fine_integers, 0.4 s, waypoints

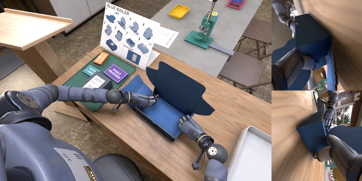R 557 -102 32, 56 28 -78, -22 96 19, 5, tips 21 40 123, 21 60 123, 4 61 123, -12 61 121, -28 64 109. L 539 135 48, 89 9 -45, -8 100 4, 0, tips 19 -53 118, 22 -65 123, 3 -62 121, -12 -81 122, -28 -83 109. Base. Camera 213 -135 794, 34 41 -85, 73 -68 -4
55685,-10240,3233,-2028,24868,3324,507,2099,4022,12286,2069,5994,12314,426,6063,12285,-1187,6133,12090,-2763,6392,10887,53921,13503,4750,-521,20372,892,0,1877,-5256,11815,2246,-6498,12335,350,-6150,12074,-1229,-8075,12185,-2757,-8307,10945,0,0,0

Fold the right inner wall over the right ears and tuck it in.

55508,-10169,1043,-2458,24062,3597,0,1471,6421,11075,2060,5316,12105,397,5907,12201,-1184,5975,12024,-2759,6345,10882,54066,13601,4112,-491,20402,980,0,2177,-7329,10457,2126,-5010,11801,497,-5180,11550,-1231,-8056,12183,-2741,-8355,10896,-8,0,-3
